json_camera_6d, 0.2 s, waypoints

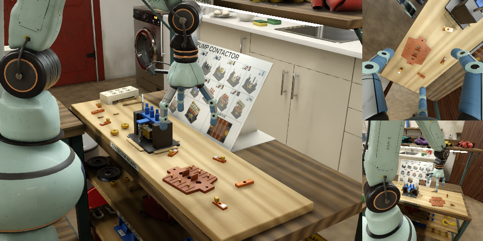R 12 -9 1091, 1 92 39, 76 -26 60, 127, tips 0 -72 147, 62 36 147, -62 36 147. Base. Camera 589, 0 -93 -37
{"arm": {"position": [0.012, -0.009, 1.091], "rotation": [-0.655, -0.291, 0.698, 0.756, -0.260, 0.601], "gripper": 0.127, "thumb": [0.000, -0.072, 0.147], "index": [0.062, 0.036, 0.147], "middle": [-0.062, 0.036, 0.147]}, "base": [0.000, 0.000, 0.000]}

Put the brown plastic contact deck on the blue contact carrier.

{"arm": {"position": [0.027, 0.084, 1.093], "rotation": [-0.625, -0.299, 0.721, 0.780, -0.252, 0.572], "gripper": 0.127, "thumb": [0.000, -0.072, 0.147], "index": [0.062, 0.036, 0.147], "middle": [-0.062, 0.036, 0.147]}, "base": [0.000, 0.000, 0.001]}
